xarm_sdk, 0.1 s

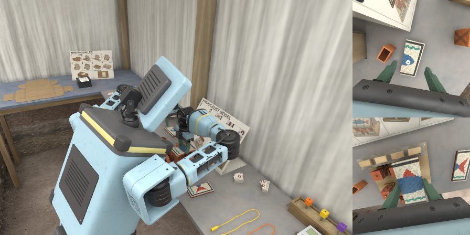R 441 22 971, -1 0 -100, -18 -98 0, 58. L 618 328 922, 0 0 -100, -98 17 0, 72. Base. Camera -292 -731 1738, 58 65 -48, 76 -65 4
right.set_servo_cartesian([441.0, 22.5, 970.7, 179.8, 0.3, -10.5])
right.set_gripper_position(446)
left.set_servo_cartesian([617.7, 328.3, 921.6, -179.8, -0.1, -100.1])
left.set_gripper_position(554)
base.move(0.0, 0.0, 0.0)

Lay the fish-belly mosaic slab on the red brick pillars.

right.set_servo_cartesian([445.0, 55.8, 966.7, 179.8, 0.2, -10.7])
right.set_gripper_position(374)
left.set_servo_cartesian([617.6, 328.4, 921.3, -179.8, -0.1, -100.1])
base.move(0.1, 0.0, 0.0)
